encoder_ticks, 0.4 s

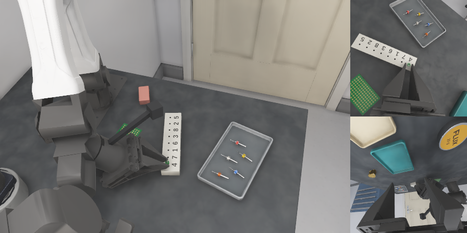R joints 45 -8 124 34 72 -32, 266 -54 85, 12 55 -83, -99 16 -4, 75. L joints 63 3 138 41 127 -87, 286 163 32, 52 30 -80, 50 -87 0, 14. Camera 445 -138 579, -25 59 -77, 94 33 -5
2558,1956,3455,2440,2872,1682,75,2760,2083,3617,2516,3489,1059,14

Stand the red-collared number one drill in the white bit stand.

2558,1956,3455,2440,2872,1682,75,2783,2058,3576,2604,3484,1093,14
